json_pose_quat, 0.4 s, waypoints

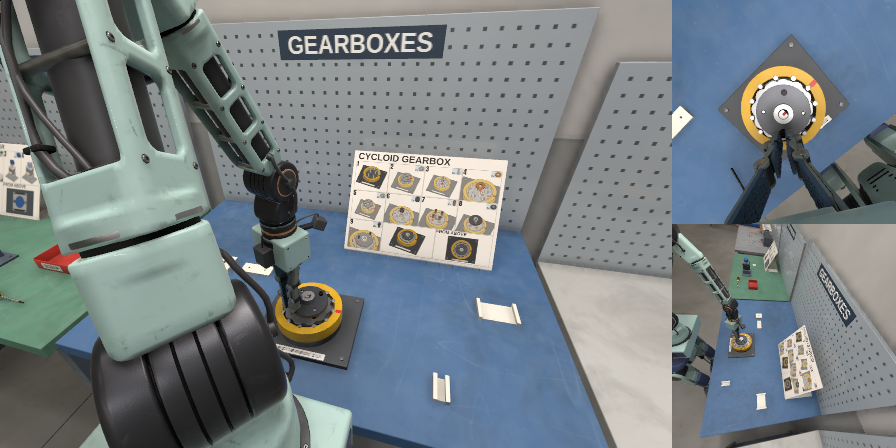R 335 88 99, 0 0 -100, -45 -90 0, 8. Base. Camera -72 -148 584, 80 25 -54, 28 -96 -3
{"arm": {"position": [0.335, 0.088, 0.099], "rotation": [0.001, 0.973, -0.229, -0.001], "gripper": 0.008}, "base": [0.000, 0.000, 0.000]}

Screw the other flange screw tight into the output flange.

{"arm": {"position": [0.337, 0.090, 0.099], "rotation": [0.001, 0.915, -0.403, -0.002], "gripper": 0.000}}
